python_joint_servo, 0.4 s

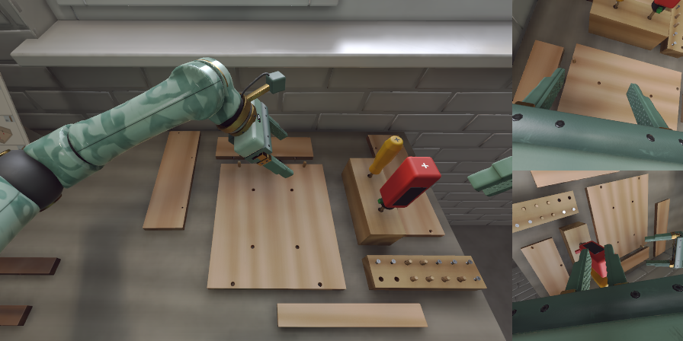R joints -18 84 47 132 154 -105 74, 332 -299 264, 0 50 -87, -2 87 50, 20. L joints 70 22 -65 103 98 -80 5, 479 -56 148, 4 -65 -76, -100 -4 -2, 88. Torso joints 259. Base. Head 0 55. Camera 171 0 523, 57 0 -82, 0 -100 0
right.servo_j([-0.314, 1.474, 0.817, 2.296, 2.692, -1.834, 1.295])
right.gripper.move(0.020)
left.servo_j([1.229, 0.385, -1.137, 1.795, 1.704, -1.395, 0.084])
left.gripper.move(0.088)
torso.move(0.259)
base.move(0.000, 0.000, 0.000)
head.move(0.000, 0.960)

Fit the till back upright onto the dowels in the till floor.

left.servo_j([1.127, 0.350, -1.045, 1.421, 1.761, -1.320, -0.450])
head.move(-0.002, 0.960)
